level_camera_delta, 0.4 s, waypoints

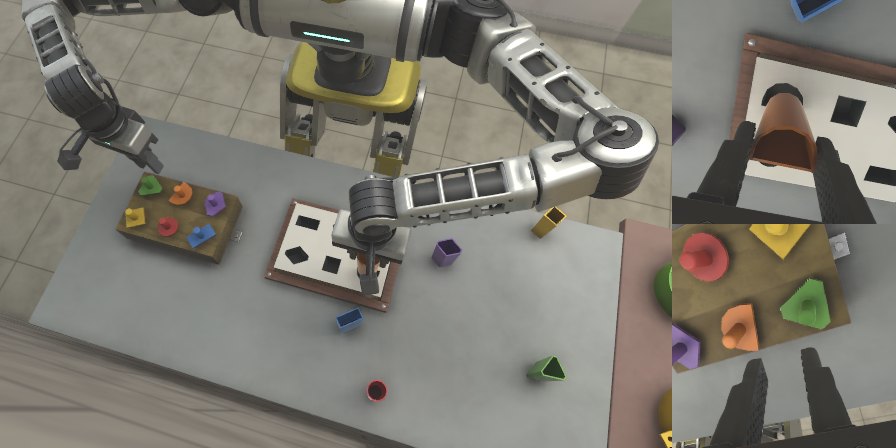R -375 761 432, 13 99 -2, -91 13 40, 26. L 32 765 247, 0 100 0, -96 0 29, 42. Base. Camera 895, -3 93 37, 100 3 0

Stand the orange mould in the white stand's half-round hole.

R542490468501472515500 L500500500500500500497 B500500500
